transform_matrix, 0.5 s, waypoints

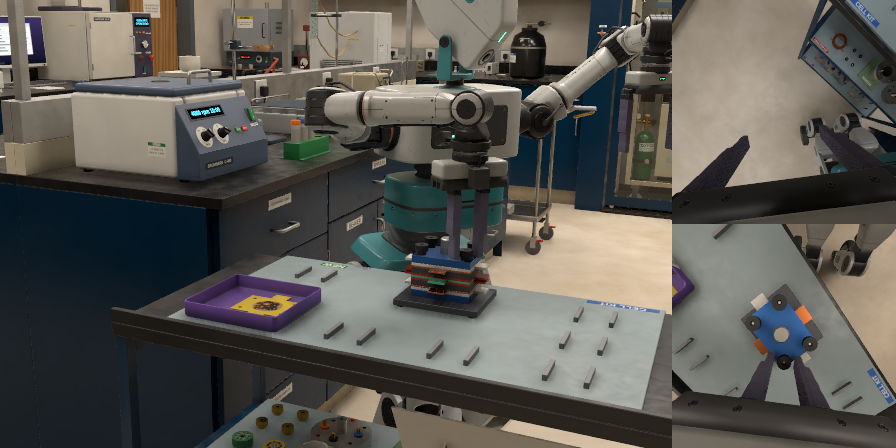R 541 -253 123, 0 0 -100, 7 100 0, 36. L 336 355 256, 0 0 -100, 0 -100 0, 128. Base. Camera 1742 -1033 521, -89 39 -24, 40 92 1
right matrix: -0.997 0.073 0.003 0.541 0.073 0.997 0.001 -0.253 -0.003 0.001 -1.000 0.123; gripper: 0.036
left matrix: 1.000 0.000 0.001 0.336 0.000 -1.000 0.000 0.355 0.001 0.000 -1.000 0.256; gripper: 0.128
base: 0.000 0.000 0.000

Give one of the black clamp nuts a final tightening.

right matrix: -0.983 0.181 0.003 0.541 0.181 0.983 0.001 -0.253 -0.003 0.002 -1.000 0.123; gripper: 0.014
